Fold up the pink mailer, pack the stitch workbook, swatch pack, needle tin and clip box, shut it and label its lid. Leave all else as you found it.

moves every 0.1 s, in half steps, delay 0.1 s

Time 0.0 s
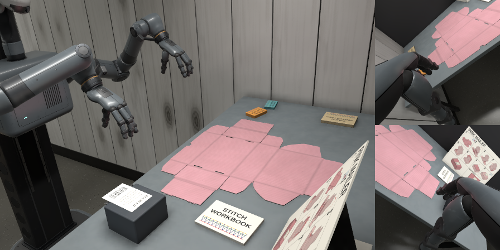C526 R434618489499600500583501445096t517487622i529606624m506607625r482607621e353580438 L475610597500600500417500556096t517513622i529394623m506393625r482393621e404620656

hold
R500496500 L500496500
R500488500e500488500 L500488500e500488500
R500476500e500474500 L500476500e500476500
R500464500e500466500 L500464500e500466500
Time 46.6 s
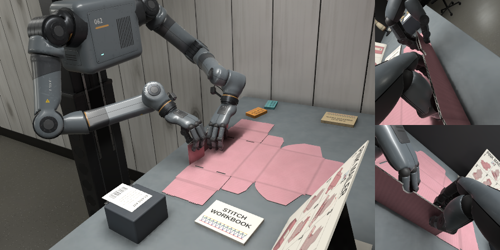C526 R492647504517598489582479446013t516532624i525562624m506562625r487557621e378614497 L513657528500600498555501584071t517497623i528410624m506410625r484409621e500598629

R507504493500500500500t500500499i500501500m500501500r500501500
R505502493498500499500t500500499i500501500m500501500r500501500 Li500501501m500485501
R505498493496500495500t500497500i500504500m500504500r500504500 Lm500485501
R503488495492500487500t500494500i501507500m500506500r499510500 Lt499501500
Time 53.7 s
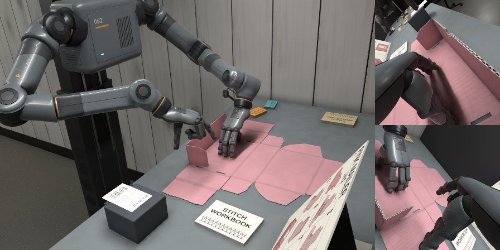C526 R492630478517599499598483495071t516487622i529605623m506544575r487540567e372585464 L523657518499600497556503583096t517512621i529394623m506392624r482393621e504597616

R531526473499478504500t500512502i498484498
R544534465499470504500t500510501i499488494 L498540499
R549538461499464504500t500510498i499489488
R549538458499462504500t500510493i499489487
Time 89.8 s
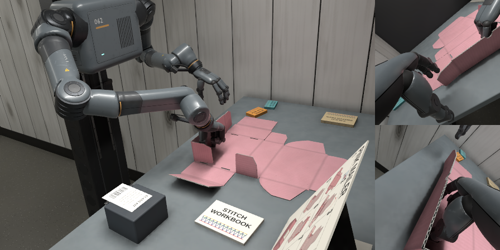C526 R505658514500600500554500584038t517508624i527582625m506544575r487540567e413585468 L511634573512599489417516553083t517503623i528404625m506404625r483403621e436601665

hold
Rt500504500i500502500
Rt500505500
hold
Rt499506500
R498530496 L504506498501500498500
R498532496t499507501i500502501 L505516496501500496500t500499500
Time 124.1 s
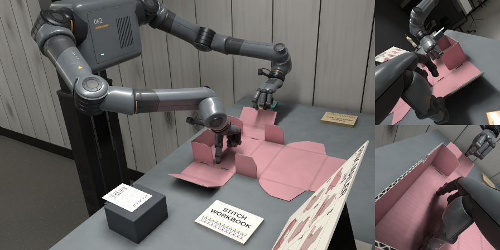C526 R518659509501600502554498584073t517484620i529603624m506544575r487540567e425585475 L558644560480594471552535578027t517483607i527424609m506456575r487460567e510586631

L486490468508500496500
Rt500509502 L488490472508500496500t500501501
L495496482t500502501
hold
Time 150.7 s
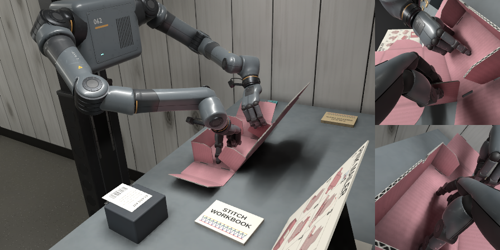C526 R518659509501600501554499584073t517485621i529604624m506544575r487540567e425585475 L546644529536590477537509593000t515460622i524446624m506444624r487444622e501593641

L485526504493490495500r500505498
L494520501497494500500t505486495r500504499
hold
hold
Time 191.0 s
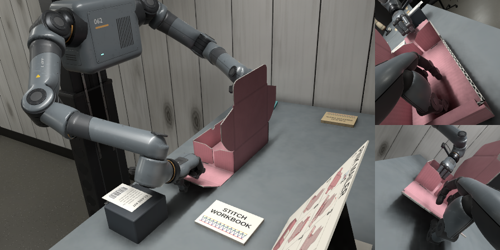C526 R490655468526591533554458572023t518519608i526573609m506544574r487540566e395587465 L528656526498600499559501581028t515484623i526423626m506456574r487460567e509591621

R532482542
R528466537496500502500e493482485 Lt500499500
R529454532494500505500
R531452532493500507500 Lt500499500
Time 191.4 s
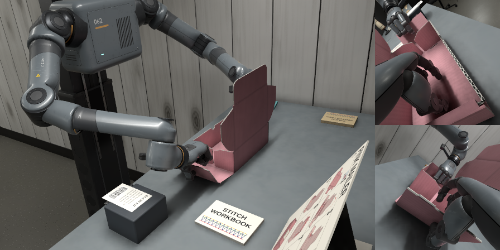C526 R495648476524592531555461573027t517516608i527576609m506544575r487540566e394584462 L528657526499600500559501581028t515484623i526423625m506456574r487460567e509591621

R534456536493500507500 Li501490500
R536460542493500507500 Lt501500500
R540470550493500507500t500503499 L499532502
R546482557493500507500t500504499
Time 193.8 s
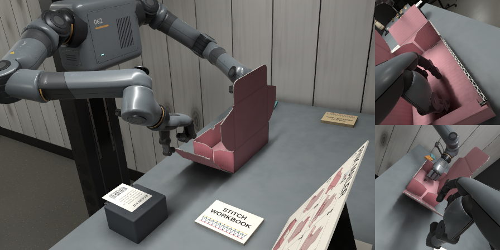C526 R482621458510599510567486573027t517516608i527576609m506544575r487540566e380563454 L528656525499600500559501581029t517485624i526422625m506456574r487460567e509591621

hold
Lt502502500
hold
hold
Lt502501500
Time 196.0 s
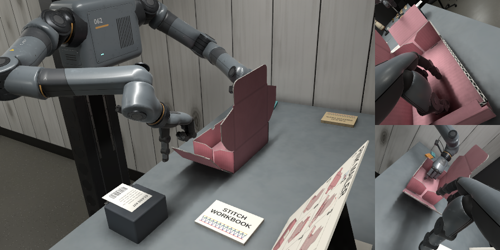C526 R482621457510599510567486573071t517487622i529605624m506544575r487540566e380562453 L528657525499600500559501581029t517485624i526422625m506456574r487460567e509590621

R493522483t500511502i499489501
R489546478498502503500t500512502i499489501 Li500494500
R491568479t500512500i499488500 Lt502500500
R499578487501500498500t500509500i499489500
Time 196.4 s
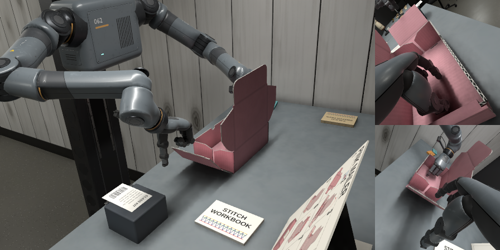C526 R480626455508599508568488573056t517497624i528595625m506544575r487540566e380564454 L528657525499600500559501581029t517485624i526422625m506456574r487460567e509590620

R510578502507500493500t500509500i499491500
R526552523514498488500t500504500i500496500 Li500495500
R537522541520498482500i500498500e518532510
R546498552524498480500t500509499i499490499m500500498r500500498
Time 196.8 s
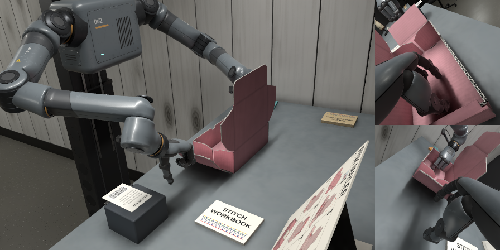C526 R482640457515598516566478572040t517507624i527584625m506544575r487540566e383574457 L528657525499600500559500581030t517485623i526422625m506456574r487460567e509591621

R552486558525496478500t500498500i500503500m500500501r500500501 Lt502499501
R551482556526496477500m500500501r500500501 Li500496501
R548486551526496477500t500497500i501506500m500500501r500500501 Lt501496500i500502501
R544492548525494478500t500495500i501507500 Lt501491499i500508500m500500498r500500498
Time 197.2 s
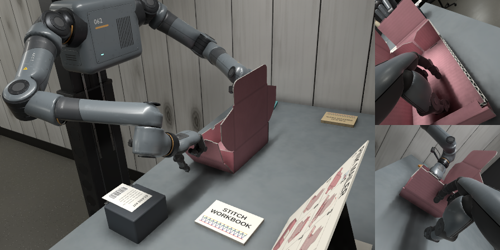C526 R493637470530589534558454567040t517507624i527585625m506544575r487540567e388582461 L528657525500600500559500581029t517485624i526422624m506456574r487460567e509591620

R542498544524494480500i501507500 Lt501486498i499512498m500500497r500500497
R536502540521496483500 Lt501487499i499510499
R532506537520498485500i501505499e528528522 Lt501489499i499509499m500500497r500500497
R532510537518498488500 Lt501493500i500501501m500500497r500500497
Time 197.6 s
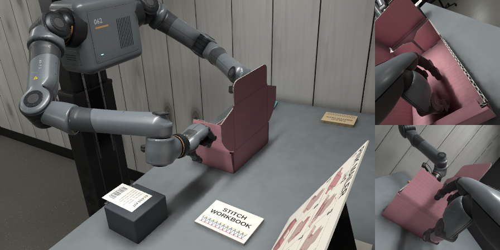C526 R501635481541577549548436560047t517503624i528591625m506544575r487540567e394590466 L529657526500600501559499581024t517484623i526430624m506456572r487460564e509590621

R534510536510498492500i500500499 Lt500495500i500498501m500500497
R536508540499498502500t500503500i500495501 Lt500496500i500497501m500500497r500500497
R539508542485498511500t500511500i499487501m500500497r500500498 Lt500497500i500495501r500499498
R535508537477500518500t501522499i498478499r500500497 Lt500498500m500499500r500499500
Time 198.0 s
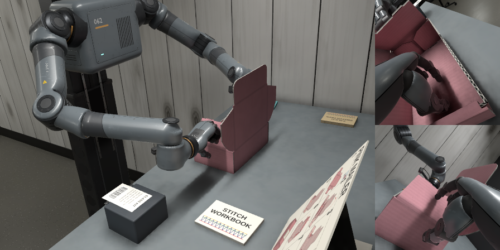C526 R508637490542573553545432558045t517505624i527589625m506544575r487540567e400592469 L528657525500600501559499581024t517484623i526431624m506456568r487460560e509590621

R526508528472502522500t501524497i498477497m500500497r500500497e516462474 Li500494501m500500502r500500502
R519510518469502523500t500497500i500505500m500500502r500500502 Lt500499500m500500503r500500503
R517512517471500524500t500498500 Lm500500503
R516512516471500524500t500497500i501517501 Li501492501r500500502
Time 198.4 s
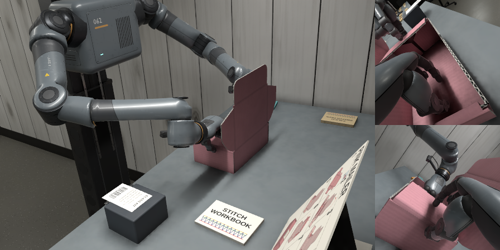C526 R511638493529589536555454570033t517510624i526575625m506544573r487540565e404583463 L528657525500600501559499581025t517486623i525432623m506456570r487459562e509590620

R512516511471500524500t500503500i500507500 L500532507m500500502
R510518507471500524500t501507500i500492499r500500499 Lr500500502
R507520505469500523500t501508500i499489499m500500498r500500498 Lm500500502
R506520502469500523500t501509500i499488499m500500497r500500497 L498532503
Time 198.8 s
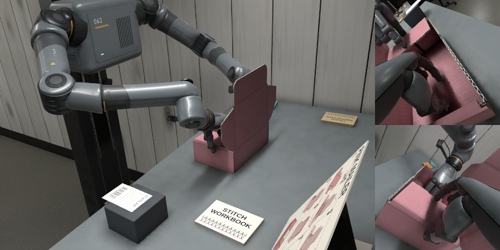C526 R512641495512598515560481577040t516506623i527583625m506544575r487540566e410575461 L528657525500600501559499581025t517484623i526430623m506456572r487459564e509590621

R506520502471500524500t501509500i500491500
R504514501482500515500t501511500i500492500m500500498r500500498
R504510498494500505500t501512500i499492499m500500498r500500498
Rt501514499i499491498m500500498r500501498
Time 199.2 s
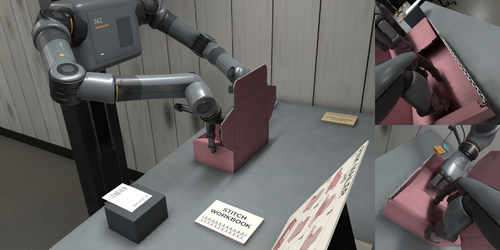C526 R512643495500600498561501579033t516509624i526574625m506544571r487540564e416571461 L528657525500600501559499581025t517484623i526430623m506456573r487459565e509590620

Rt501516499i499490498m500500498r500501498
Rt501516498i499491498m500500497r500501498
Rm500500497r500500497
R505510503497500505500t501513499i500497500r500500498
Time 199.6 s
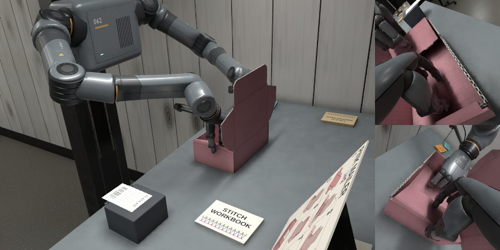C526 R511643494500600498561502579025t517513623i525565623m506544568r487541561e415571461 L528657525501600501559499581025t517485623i526430623m506456573r487459565e509590620

R507516505485500514500t500509499i500503501m500500502r500499501
R508520506478500521500t501506500i501507502m500500506r500499505e542480513
R507524505475500522500t501504500i501510502r500499507
R504524501476500520500t501508500i500497500m500500505r500500505
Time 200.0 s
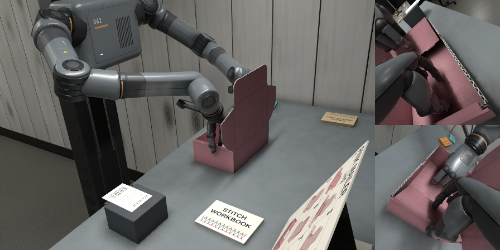C526 R511644494490598486561518578026t516513623i526569624m506544571r487540563e423568464 L528657525501600501559499581025t517485623i526431623m506456573r487459565e509590620

R502520497481500516500t502520497i499484496m500500499r500501500
R502516497485500511500t503531494i498472491m500500497r500500497
R502514497490500508500t503535491i498473489r500500497
R503512500495500507500t503535489i499482492m500500497r500500497
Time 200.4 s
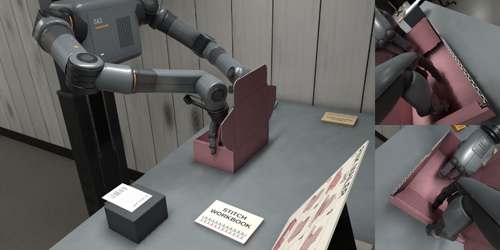C526 R510647493480594472558534574012t517520623i524554620m506544571r487541564e427566466 L528657525501600501559499581025t517485623i526430623m506456573r487459565e509590620

R503514502t503535489i499489496m500500497r500500497
R503514502498498503500t503533489m500500497
R502516501m500500497r500500497
R503518500i499488494m500500497
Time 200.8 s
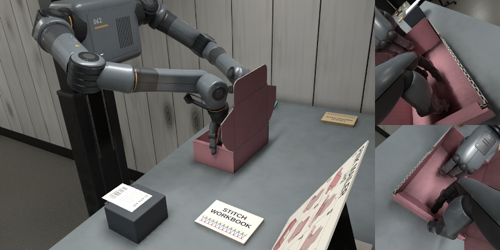C526 R510647492478593470558537573008t516524623i524552621m506544568r487541561e428566466 L528657525501600501559498581025t517485623i526431623m506456573r487459565e509590620

R503520500499500504500m500500497r500501497 L499534504
R501520498t504529491i499484492
R500518497504498501500
R499516494511498495500m500501499r500501499
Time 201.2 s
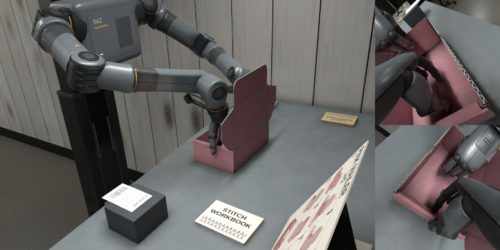C526 R510647492478593470558537573007t516525623i524552621m506544564r487541557e427566466 L528657525501600501559499581025t517485623i526430623m506456573r487459565e509590620

R497514493518498488500
R497510493526498484500
R497508493527498482500
R497506493526498484500t503525491i499483490
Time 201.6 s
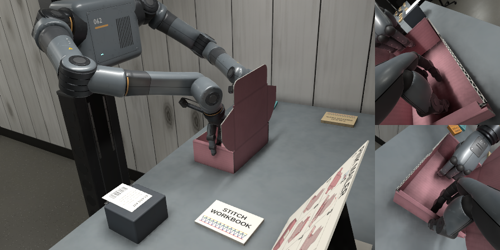C526 R509646491489598484561520577004t517528622i524553622m506545564r486542557e419569462 L528657525501600501559499581025t517485623i526430623m506456573r487459565e509591620

R499506494518500488500
R502508497511500495500t503527491i498476487
hold
hold
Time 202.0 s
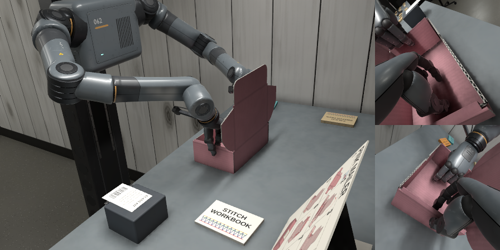C526 R509646491497600494562507578003t516530622i524554622m506545564r486542557e415571461 L528657525501600501559499581025t517485623i526430623m506456573r487459565e509590620

R503510500504498498500i498475486
R502510497507498497500
R502510497507500497500
Ri498474485
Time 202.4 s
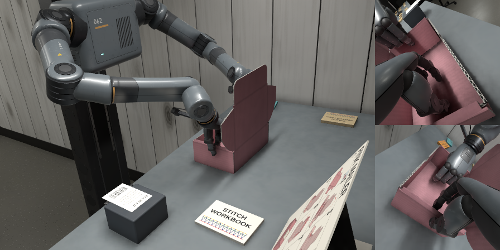C526 R509646491499600496562504579002t516530622i524554623m506545564r486542557e414571461 L528657525501600501559499581025t517485623i526430623m506456573r487459565e509590620

hold
R503512500502498501500
hold
hold
hold
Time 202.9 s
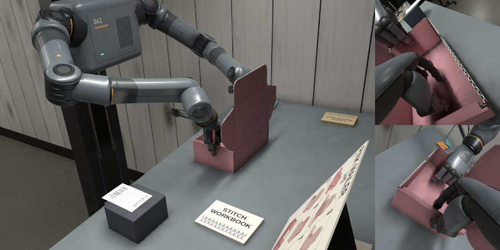C526 R509646491500600497562502579002t516530622i524554623m506545564r486542557e413571460 L528657525501600501559499581025t517485623i526430623m506456573r487459565e509590620

R504514498
R504518498
Rt504525491i498474484
hold
R504518498
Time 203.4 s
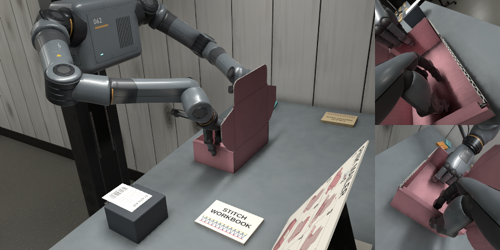C526 R509646491500600497562502578002t516530622i524553623m506545564r486542557e413572461 L528657525501600501559499581025t517485623i526430623m506456573r487459565e509590620

R503520500
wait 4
R504526498
R504532498
R503536500t504528489i498477487
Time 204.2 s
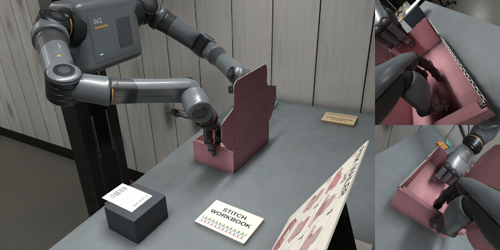C526 R509646491500600497562502578002t516530622i524553623m506545564r486542557e414572461 L528657525501600501559499581025t517485623i526430623m506456573r487459565e509591620

R502538497
R502540497
R502542497
R502542497 L499536504
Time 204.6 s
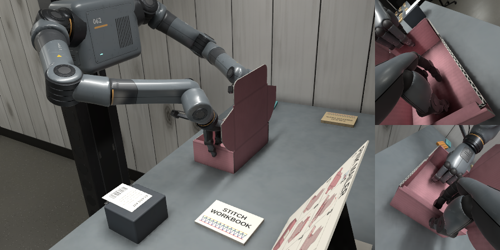C526 R509647491500600497562502578002t516529622i524552622m506545564r486542557e414572461 L528657525501600501559499581025t516485623i526430623m506456573r487459565e509591620

R502542497
R502544497 L500538503
hold
hold
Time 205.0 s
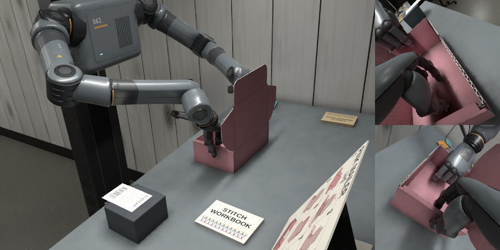C526 R509647491500600497562502578002t516529622i524550621m506545564r486542557e414573461 L528657525501600501559499581025t516485623i526430623m506456573r487459565e509591620

R501542496
hold
R502542497
hold
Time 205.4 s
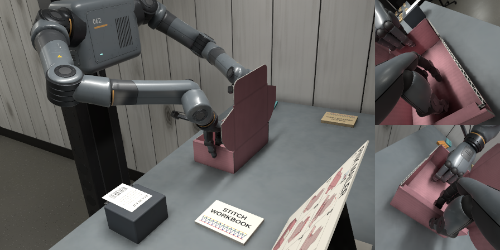C526 R509648491500600497562502578001t516529622i524550621m506545564r486542557e414573461 L528657525501600501559499581025t516485623i526430623m506456573r487459565e509591620

hold
R502542497
Ri498483490
R501544496t503524492i499487493
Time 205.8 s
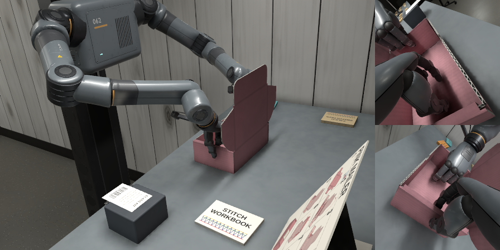C526 R509648491500600497562502578001t516529622i524549620m506545564r486542557e414573462 L528657525501600501559499581025t516485623i526430623m506456573r487459565e509591620

Rt503520494i499490496
R502544497t503517496i500493498
R502542497t503515497i500495499
R501538498t503515497i500496499
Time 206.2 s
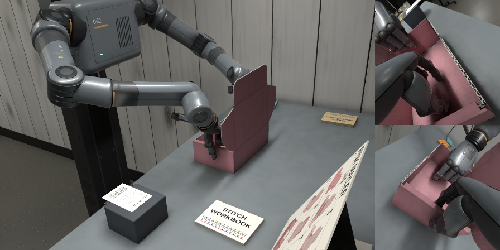C526 R509649491500600497562502579002t516528623i524549621m506545562r486542557e414574462 L528657525501600501559499581025t516485623i526430623m506456573r487459565e509591620

R501540496t502514497 L499536504
R501540496i500497499
R499542494t502514497i500498499
R499544494
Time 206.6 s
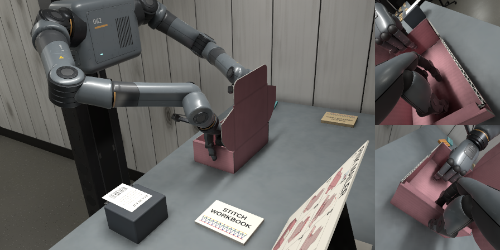C526 R509650491501600496561503579003t516527623i524548621m506545560r486542557e415574462 L528657526501600501558499581025t516485623i526430623m506456573r487459565e509591620

R499544494
R499544494i500499499
R497544493t502514497 L500538503
R497544493
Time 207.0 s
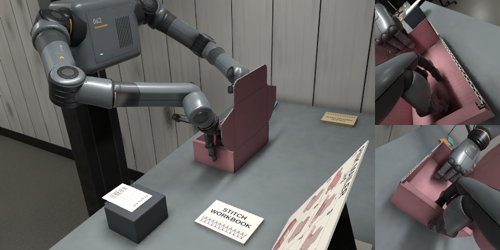C526 R510650491501600495561503579004t516526624i524548621m506545559r486542557e415574462 L528657526501600500558499581025t516485623i526430623m506456573r487459565e509591620

Ri500499500
hold
hold
R497542493
